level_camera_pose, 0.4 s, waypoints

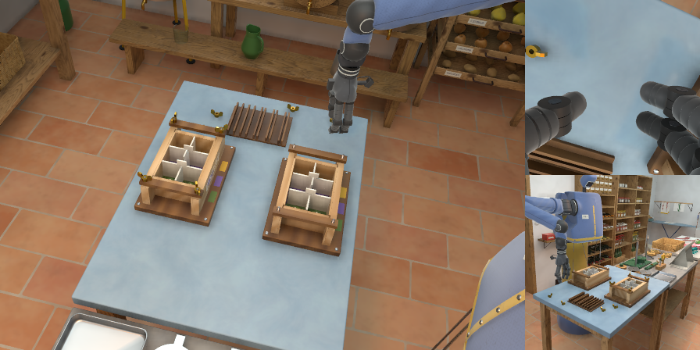R 314 1023 1140, -1 100 -2, 10 -1 -99, 47, tips 0 -36 177, 15 34 178, -15 34 178. Base. Camera 1108, 7 75 66, 100 -9 0
R579756535499600498510499401047t500500500i500500500m500500500 B500500500

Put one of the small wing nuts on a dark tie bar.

R585767563499600500519500402048t500499500i500501500
